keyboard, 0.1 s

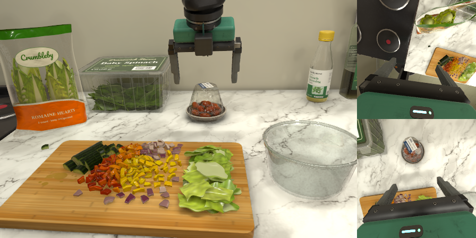R 48 177 594, 4 95 32, 99 0 -11, 110. L -418 28 577, 0 100 0, 100 0 -3, 110. Camera 326, -2 42 91, 100 5 0

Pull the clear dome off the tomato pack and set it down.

R> d4 f11 w18 i2
